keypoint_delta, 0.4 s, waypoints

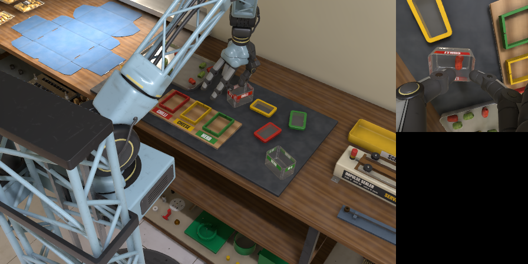R 136 1018 1281, -2 100 -2, -86 -3 -50, 22, tips 0 -23 176, 30 116 165, 0 22 178, -30 117 163. Base. Camera 1119, 0 70 71, 100 0 0

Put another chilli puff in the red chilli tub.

R493489505505501502496501496t500497500i500507494m500501500r500506495 B500500500
